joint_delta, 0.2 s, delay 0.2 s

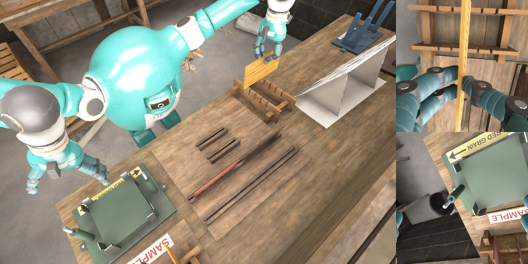R joints 34 138 12 103 -51 107 143, 349 -400 288, -11 -25 -96, 46 84 -28, 126, tips 0 -75 146, 12 74 147, -12 74 147. L joints 132 91 -72 109 -58 111 46, 402 293 246, -6 1 -100, 99 -14 -6, 0, tips 0 6 144, 12 -8 146, -12 -8 146. Torso joints 391. Base. Camera 714 -305 742, -44 36 -82, 71 70 -7

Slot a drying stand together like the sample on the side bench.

R499500500500499500500500 L456642507619513477464501t500483490i500517492m500516492 B500500500
